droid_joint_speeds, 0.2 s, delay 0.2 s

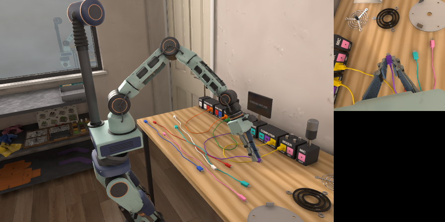R joints 10 46 -38 97 28 20 11, 497 -444 87, 19 -47 -86, -93 -37 0, 18. Torso joints 388. Base. Camera -215 -1141 685, 37 85 -36, 90 -42 -6

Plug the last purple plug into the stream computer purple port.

[0.22, -0.19, 0.45, 0.06, -0.11, -0.11, -0.55, 1.00, 0.000, 0.000, 0.000, 0.00]
